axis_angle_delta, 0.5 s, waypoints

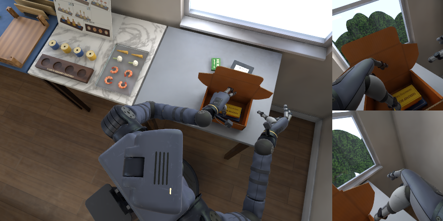R 652 -102 1028, 52 68 -51, 83 -53 14, 96, tips 15 -12 123, 23 106 124, 6 106 125, -10 40 67, -22 39 60. L 533 60 1013, 48 -15 -86, -82 -41 -39, 96, tips 15 12 123, 23 -104 125, 6 -106 126, -10 -40 65, -22 -39 57. Base. Camera 94 -93 2010, 17 31 -94, 77 -64 -7

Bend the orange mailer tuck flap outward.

right position: 4.4 7.2 -1.8; rotation: -0.03 0.46 0.89 19.6; thumb: 0.0 0.0 0.0; index: 0.0 0.0 0.0; middle: 0.0 0.0 0.0; ring: -0.1 0.0 0.0; little: 0.0 0.0 0.0
left position: 1.7 3.4 11.1; rotation: 0.63 -0.78 0.03 28.0; thumb: 0.0 0.0 0.0; index: 0.0 -0.2 0.0; middle: 0.0 0.0 0.0; ring: 0.0 0.0 0.2; little: 0.0 0.0 0.2
base: 0.0 0.0 0.0
